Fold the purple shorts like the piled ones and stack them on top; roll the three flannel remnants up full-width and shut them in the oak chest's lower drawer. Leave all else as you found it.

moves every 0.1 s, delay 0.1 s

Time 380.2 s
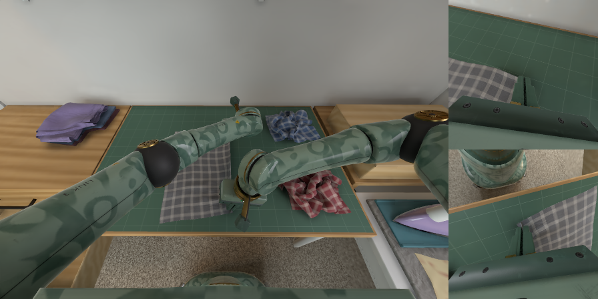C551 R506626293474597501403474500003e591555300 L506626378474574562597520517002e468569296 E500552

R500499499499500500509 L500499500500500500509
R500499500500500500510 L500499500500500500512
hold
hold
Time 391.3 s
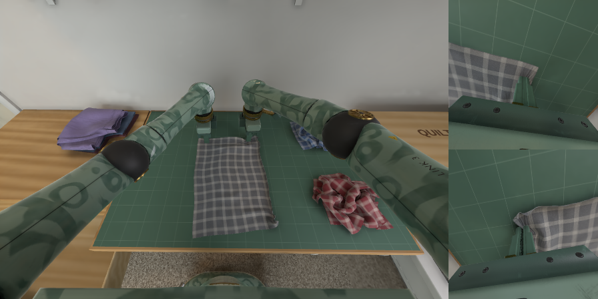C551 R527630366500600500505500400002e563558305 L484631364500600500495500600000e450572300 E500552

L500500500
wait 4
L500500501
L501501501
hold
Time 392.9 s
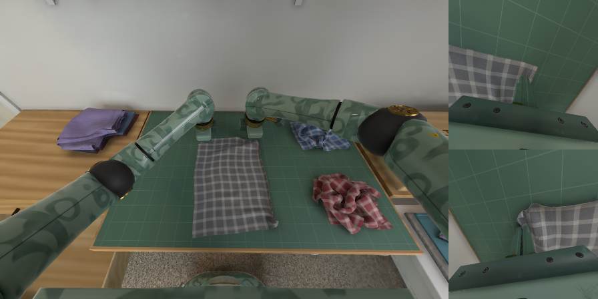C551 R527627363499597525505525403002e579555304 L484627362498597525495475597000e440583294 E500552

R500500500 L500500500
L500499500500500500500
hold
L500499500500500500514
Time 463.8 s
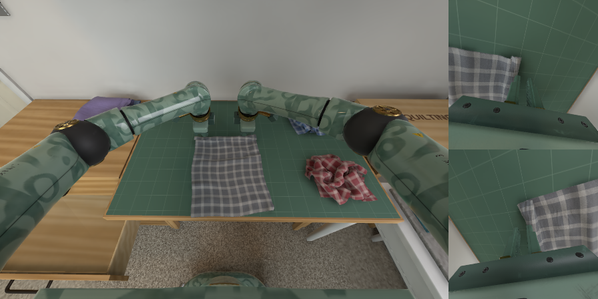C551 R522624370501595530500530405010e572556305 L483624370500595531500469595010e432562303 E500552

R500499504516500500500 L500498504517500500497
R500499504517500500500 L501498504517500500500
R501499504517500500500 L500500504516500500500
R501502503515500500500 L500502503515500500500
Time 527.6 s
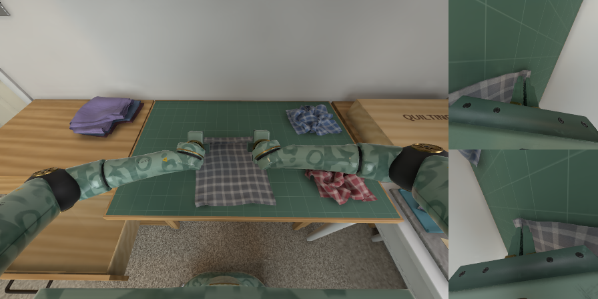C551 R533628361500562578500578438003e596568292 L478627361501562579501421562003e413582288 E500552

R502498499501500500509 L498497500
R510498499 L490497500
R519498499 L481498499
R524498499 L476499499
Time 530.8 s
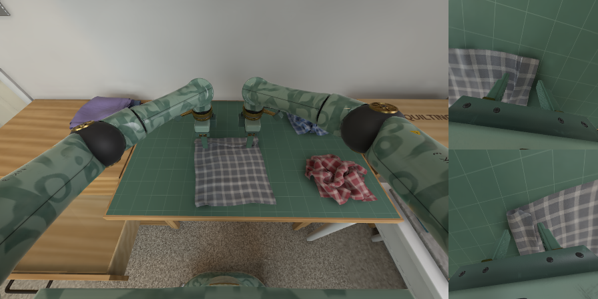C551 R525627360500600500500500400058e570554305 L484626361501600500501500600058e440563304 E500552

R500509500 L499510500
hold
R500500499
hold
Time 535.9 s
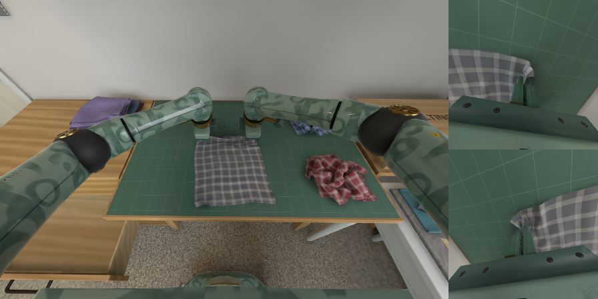C551 R526627363500596527500527404004e579555304 L484626363500596527500473596003e431567302 E500552

R501496495516500500500 L499496495516500500500
R501496494516500499500 L499496495516500500500
R501496494515500499500 L499496494516500500500
R502499494515500499500 L499499494516500500500
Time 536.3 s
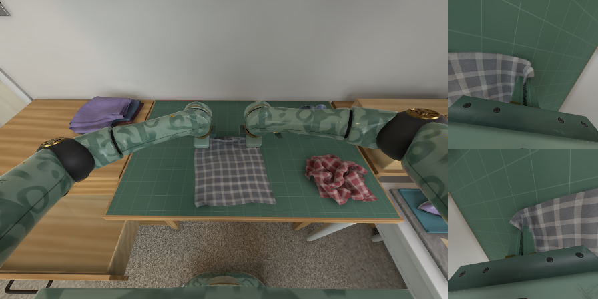C551 R526625361500587548500548413004e587555302 L484624362500588548500452588003e422570299 E500552

R502503494516500500500 L499503493516500500500
R502505494516501500500e506512494 L500504494515500500500
R501505494516501499500 L499505493516500500500
R501504494516500499500 L499505493516500500500
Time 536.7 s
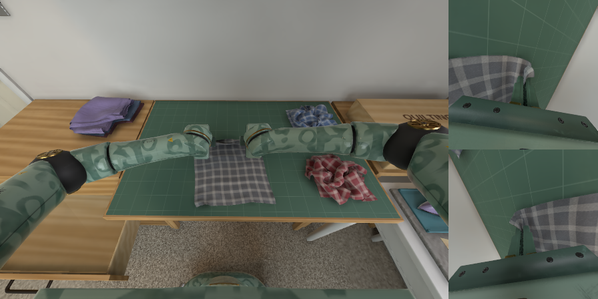C551 R526626359500574567499567426004e590559299 L484625359501574567500433574003e418575295 E500552

R501504494516500499500 L499504493515500500500e496512491
R502502496510500500500 L500502496510500501500
hold
hold
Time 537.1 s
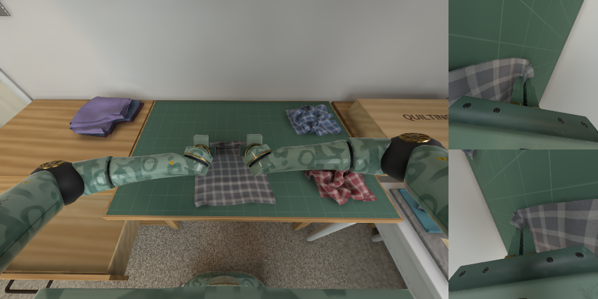C551 R526627357499562579500579438003e591565296 L484627357501561579500421561003e416579291 E500552

R500500500500501499500
hold
hold
R501500500
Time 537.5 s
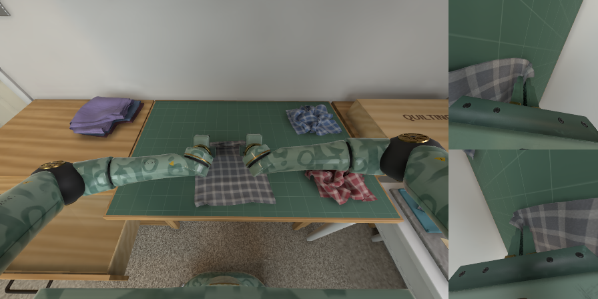C551 R526627357500562579500579438003e591565296 L484627357501561579501421561003e416579291 E500552

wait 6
R501500497502500500500 L499500496501500500500
R501500494503500500500 L499500493503500500500
R501500491504500500500 L499500491504499500500
R501499492504500500500 L499500492503499500500
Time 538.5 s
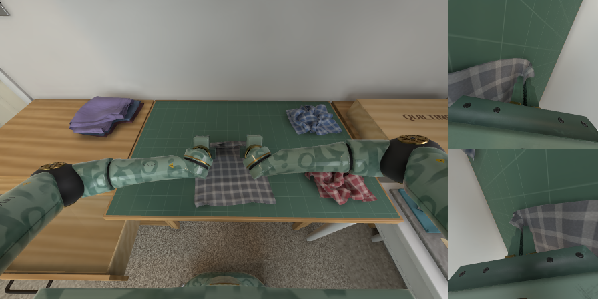C551 R526627355500560580500580440003e592566296 L484627356501560580500420560003e416580290 E500552

L499500495502500500500
R500500498
hold
hold
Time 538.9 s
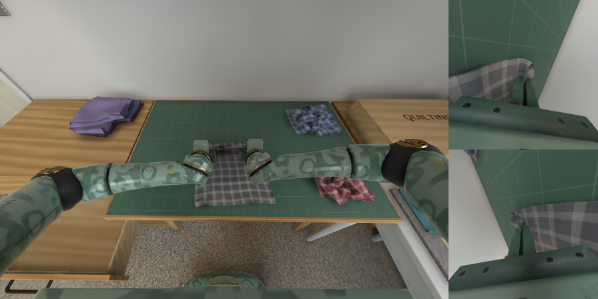C551 R526627353500557582500582443003e592568295 L484627354501557582500418557003e415582289 E500552

R501498500500501499509 L500498500500500500509
R501496499 L500497499
R500495496499500500500 L500496495498500500500
R500494492497500500500 L500494491497500500500
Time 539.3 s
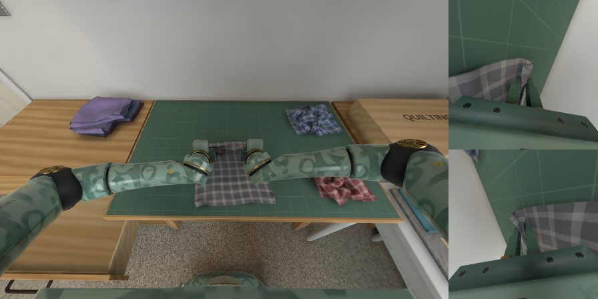C551 R526627353501558582500582442012e592568295 L484626354501557582500418557012e415581289 E500552

R500494490497500500500 L500494490497500500500
R499494490495500500504 L500494490496499500504
R500491495490500500500e502485505 L500491495490499501500
R500487500484500500504e501475509 L500488500483500501504
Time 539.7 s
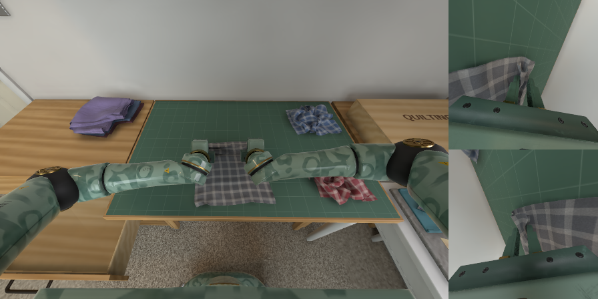C551 R526625350501562579500579438016e594567295 L484624350501561579500421561016e414581288 E500552

R499485502480500500500 L500485503480500500500
R499486502479500500506 L500486503480500500506
R499490503480500501500 L500491504481500500500
R500497504481500501506 L500497505481500500506
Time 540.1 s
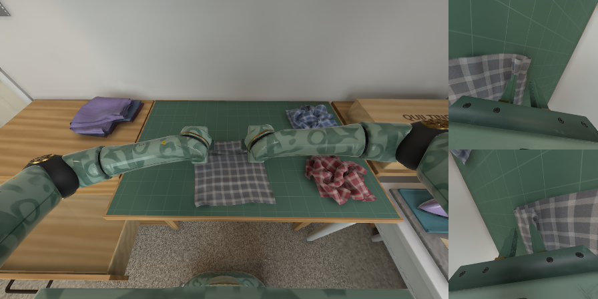C551 R526620350501580560500560420026e594557298 L483619351500580560500440580026e415575293 E500552

R500500505482500500500 L500499506482500500500
R500500506482500500506 L500499506482500500506
R499499506482500500500 L500499505482500500500
R500499505482500500507 L500499505482500500507
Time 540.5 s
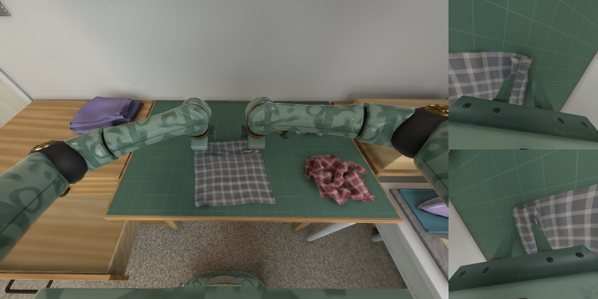C551 R526619353501593537500537407038e590552301 L483619353500593537501463593038e420570298 E500552

R500499505482500501500 L499499506482500500500
R500498505484500501500 L500498505484499500500
R499498503490500500500 L500498503490499500500
R500499500496500500500
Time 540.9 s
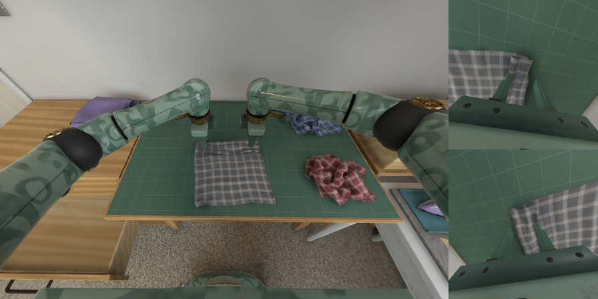C551 R526619355500599512500512401045e582551304 L484618355500599512500488599045e428565302 E500552

L500499499
hold
R500500499501500500510 L501500499500500500510
R498503498 L502503498501500500500
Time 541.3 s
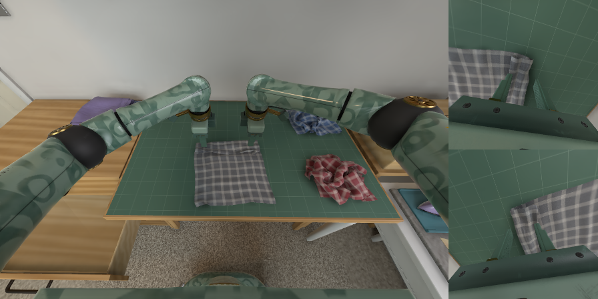C551 R526619355500600509500509400045e581551304 L484618356500600509500491600045e429564302 E500552

R496506497502500500518 L504506497502500500510
R495507496503500500500 L504507496503500500500
R494508495503500500510 L505507496502501500510
R495508496 L505508496502500500500
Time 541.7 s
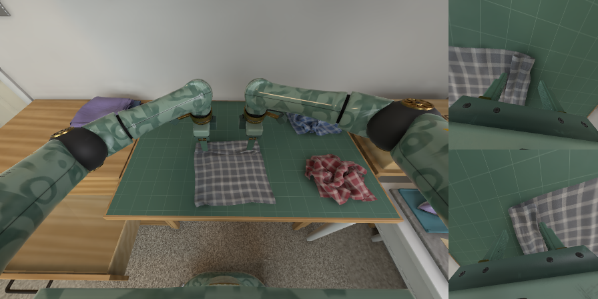C551 R525621354500599511500511401066e581552304 L485620355500599511500489599065e429566302 E500552

R495508496502500500500 L505508496502500500500
R497508498 L503509497502500500500
R499510498 L501510498
R500512499 L500512500
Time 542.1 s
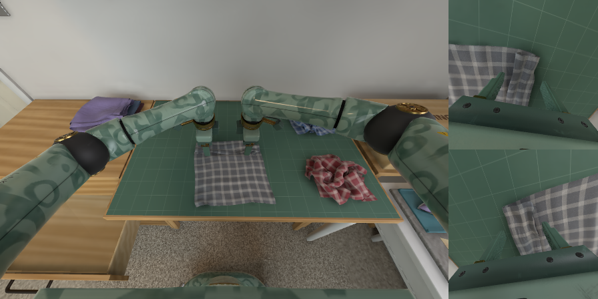C551 R523624353500599514500514401076e581554304 L487624353500599514500486599075e430568301 E500552

R500511500 L500511501
R500506503 L500507503
R500502506500500500497 L500502505500500500497
R499500508 L500499507
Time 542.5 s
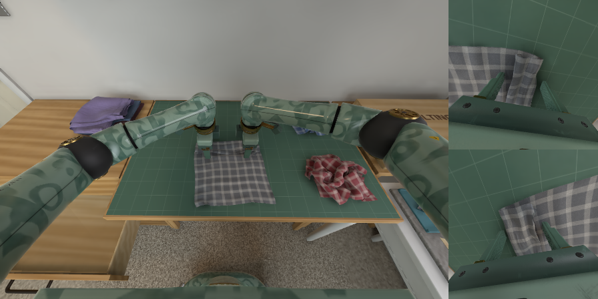C551 R523629354500599514500514401076e580557303 L487628354500599514500486599075e431570300 E500552

R500499508 L500499508
R500499507 L500499508
R500499507 L500499508
R500500508 L500499508
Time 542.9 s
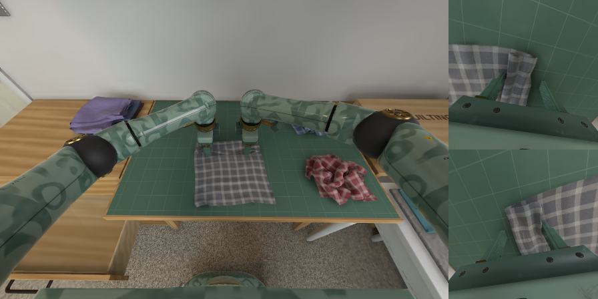C551 R523629357500599513500513401073e577557304 L487628357500599513501487599072e433570301 E500552

R500500507501500500497 L500499508501500500497
R500500504
hold
R500499500
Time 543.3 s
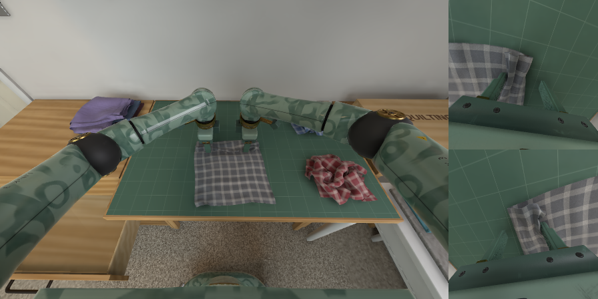C551 R523629360500599514500514401070e575557304 L487628360500599514500486599069e435569301 E500552

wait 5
R500498500
hold
hold
hold
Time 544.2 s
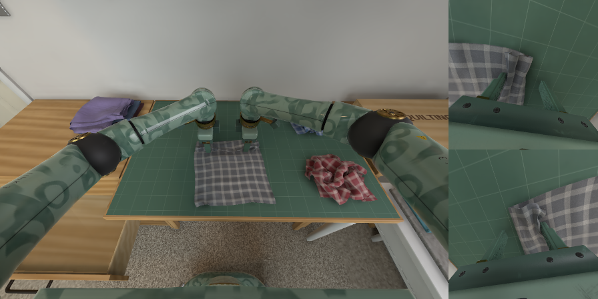C551 R523629360500599514500514401070e575557304 L487628360500599514500486599069e435569301 E500552

R499500502 L500499503
R499500505500500500497 L500499506501500500497
R500499506501500500500 L500499507
R501499507501500500496 L500499506501500500497
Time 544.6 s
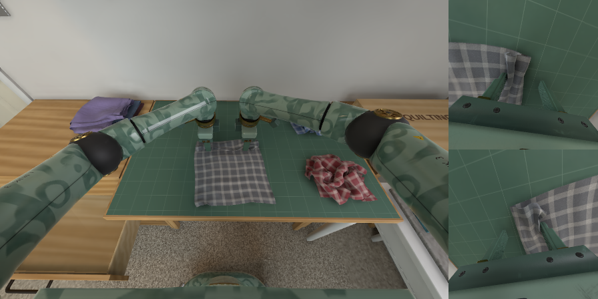C551 R523629361500599514500514401067e574557304 L487628362500599515500485599066e436569302 E500552

R500499507501500500500 L501499506501500500500
R500499506501500500500 L500499506
R500499506502500500500 L500500507501500500500
R500499506502500500496 L500499507502500500496
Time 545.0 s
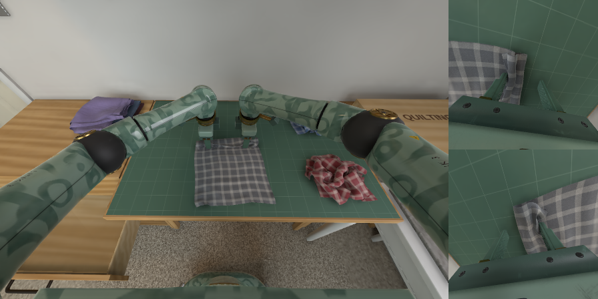C551 R523629364500599516500516401064e572557304 L487628365500599515500485599064e438568302 E500552

R500500506 L500499506
R500499506 L500499506
R500499504 L500499504501500500500
L500499501
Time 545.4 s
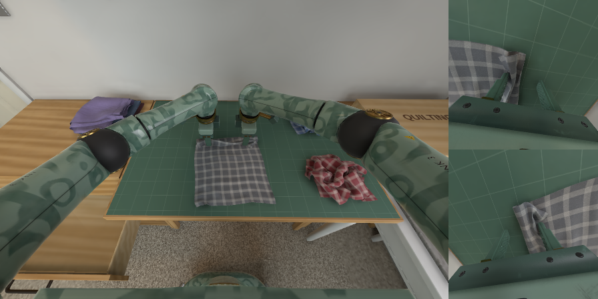C551 R523629367500599517500517401060e570558304 L487628367500599517500483599060e441567302 E500552

hold
hold
hold
R500499502501500500500 L500499503
R500499505502500500497 L500499506501500500497
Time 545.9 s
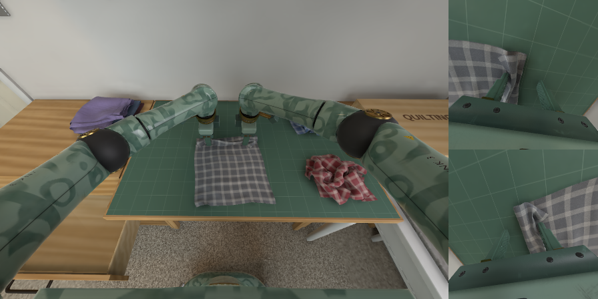C551 R523629367500599517500517401060e570558304 L487628367500598518500482598060e440567302 E500552

R500499506502500500500 L500498507502500500500
R500499506502500500500 L500499507503500500500
R500499506502500500500 L500499508
R500499506502500500500 L500499508502500500500
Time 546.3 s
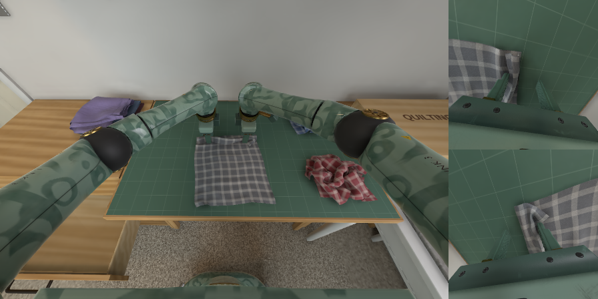C551 R523628370500598520500520402057e569558305 L487628371500598520500480598057e442566303 E500552

R500499506502500500500 L500498507502500500500
R500498506502500500497 L500499506502500500500
L500499504
R500499501
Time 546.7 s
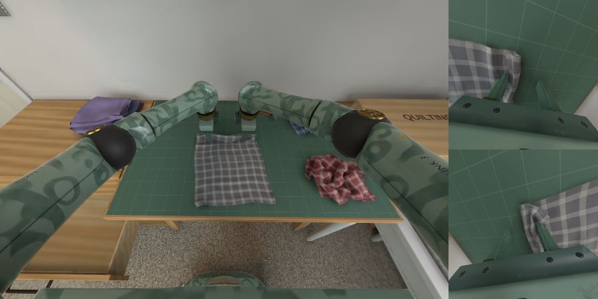C551 R523628373500598522500522402054e567558305 L487628374500598522501478598057e445565303 E500552

hold
hold
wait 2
R500494499 L500494498
R501489497 L499489496
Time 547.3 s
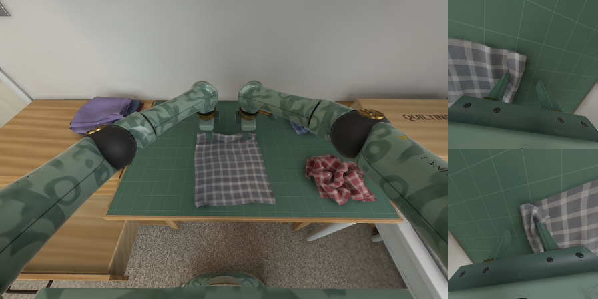C551 R523628373500598522500522402054e567558305 L487628374500597522501478597057e445565303 E500552

R501485497e508489502 L499486495
R501486497 L499486495
R501486497 L499486496
R501487496500500500494 L499487495500500500491
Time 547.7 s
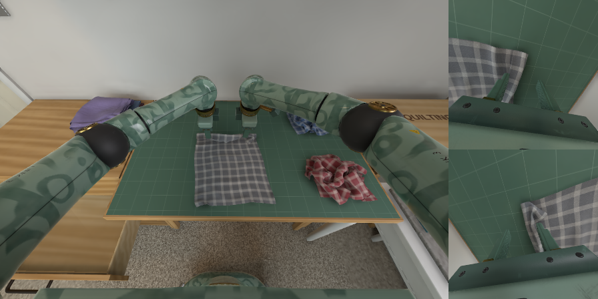C551 R523622372500597522500522403054e569554305 L486622372500597523500477597057e441564303 E500552

R502490494499500500500 L497490494498500500500
R505494493497500500491 L495494492497500500492
R507497492496500500500 L494496491496500500500
R506497492496500500500 L494498491496500500500
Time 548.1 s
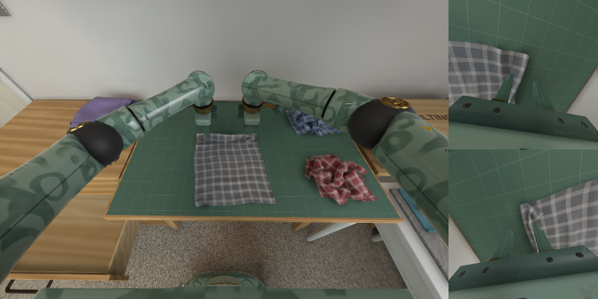C551 R525619370500598520500520402041e573552305 L485619370500598520500480598040e438563304 E500552

R503497494 L496498495
L498499498
hold
hold
R501505499499500500503 L500504500499500500503
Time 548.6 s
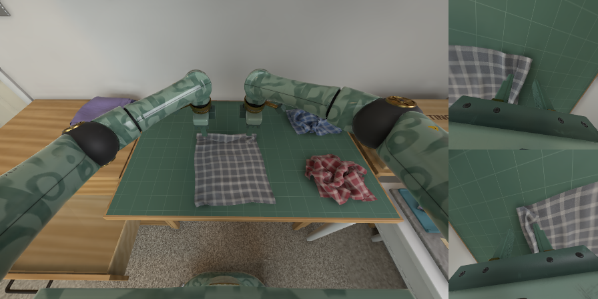C551 R526618368500598517499517402041e575551305 L483618368500598517500483598040e436563304 E500552

R502510499498500500506 L499509501498500500506
R502512499498500500500 L498512503498500500500
R502511499498500500500 L498511503498500500500
R501511499 L499511501
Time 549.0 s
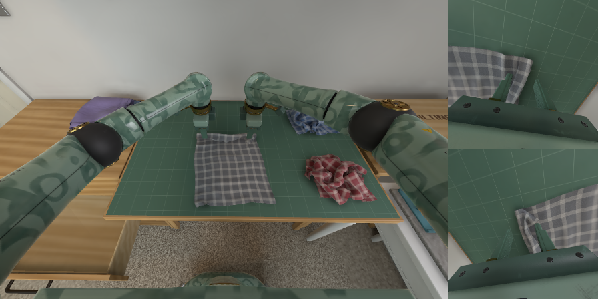C551 R526622368500599515499515401047e573553305 L483622369500599515501485599046e438564303 E500552

R500512499 L500511500
R500512500 L499512500
R500510500 L500511500
R500506499 L500507500
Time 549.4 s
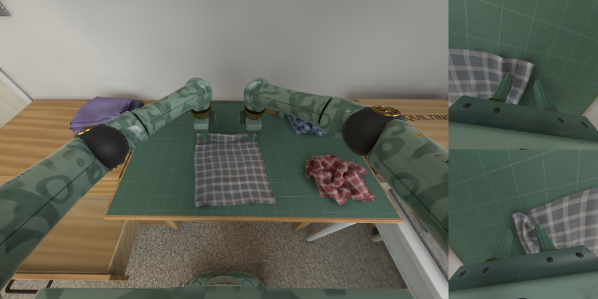C551 R527627368500599514500514401047e572556305 L483627369500599514500486599046e441566303 E500552

R500502499
L500499499
hold
R500499500500500500493 L500499499500500500494
